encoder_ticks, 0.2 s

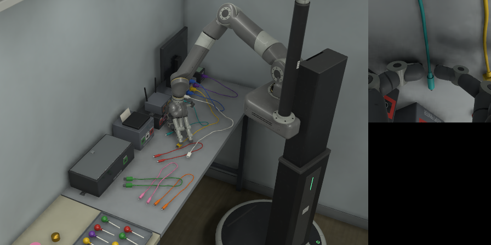R joints 7 68 36 103 -68 32 -109, 523 239 8, -4 16 -99, -97 23 7, 13, tips 0 -20 157, 30 120 161, 0 16 159, -30 124 157. Torso joints 897. Base. Camera -971 1521 1523, 60 -54 -60, -66 -75 1
2128,2827,2454,3214,1270,2409,805,13,0,-20,157,30,120,161,0,16,159,-30,124,157,897,0,0,2048

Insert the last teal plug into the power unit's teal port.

2124,2831,2449,3211,1267,2404,810,10,0,-18,157,30,124,158,0,14,158,-30,123,159,897,0,0,2048
